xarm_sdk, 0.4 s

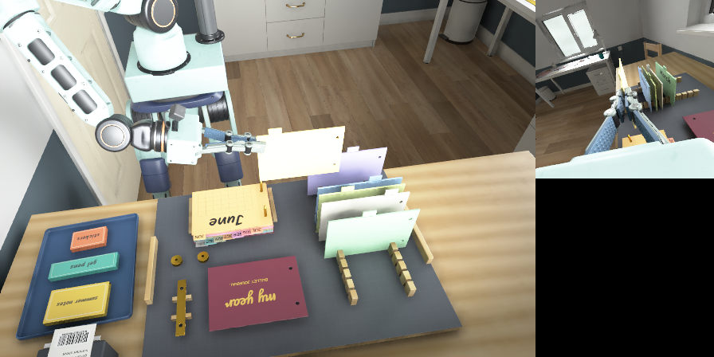R 424 203 231, 4 97 -26, 100 -4 0, 3. Base. Camera 1020 153 745, -69 8 -72, 16 99 -5
arm.set_servo_cartesian([423.8, 202.9, 230.9, -179.6, -75.1, 87.3])
arm.set_gripper_position(19)
base.move(0.0, 0.0, 0.0)

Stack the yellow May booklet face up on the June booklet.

arm.set_servo_cartesian([426.9, 107.6, 222.3, -145.5, -71.4, 54.2])
arm.set_gripper_position(0)
base.move(0.0, 0.1, 0.0)
